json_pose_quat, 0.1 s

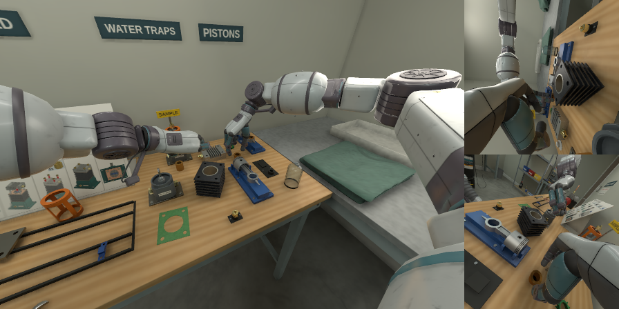R 741 -411 45, 0 0 -100, 4 100 0, 29, tips 21 24 153, 22 93 155, 8 54 93. L 729 -207 121, 65 -42 -64, 43 89 -15, 12, tips 24 -36 133, 26 -81 135, 9 -54 93. Base. Camera 254 -50 416, 69 -48 -55, -57 -82 0
{"right": {"position": [0.741, -0.411, 0.045], "rotation": [0.001, -0.019, -1.000, 0.000], "gripper": 0.029, "thumb": [0.021, 0.024, 0.153], "index": [0.022, 0.093, 0.155], "middle": [0.008, 0.054, 0.093]}, "left": {"position": [0.729, -0.207, 0.121], "rotation": [0.394, 0.172, 0.889, -0.159], "gripper": 0.012, "thumb": [0.024, -0.036, 0.133], "index": [0.026, -0.081, 0.135], "middle": [0.009, -0.054, 0.093]}, "base": [0.000, 0.000, 0.000]}

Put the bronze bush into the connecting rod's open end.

{"right": {"position": [0.739, -0.411, 0.035], "gripper": 0.024, "thumb": [0.021, 0.027, 0.153], "index": [0.023, 0.088, 0.155]}, "left": {"thumb": [0.024, -0.035, 0.133]}}
